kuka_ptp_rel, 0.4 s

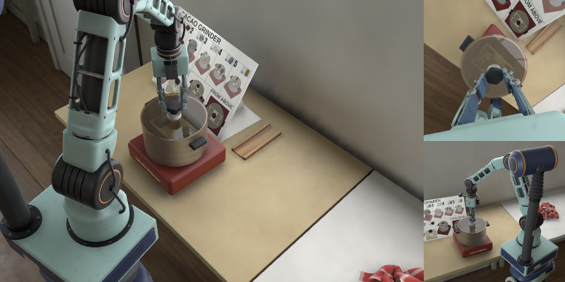R joints -9 21 10 113 -5 47 157, 446 123 250, 0 -1 -100, 70 -72 1, 41. Torso joints 447. Base. Camera -314 -543 1160, 56 39 -73, 58 -82 0

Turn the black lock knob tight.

PTP_REL {A1 1.29, A2 -0.11, A3 1.23, A4 0.28, A5 0.02, A6 -0.30, A7 -5.52}
GRIP(52.5)
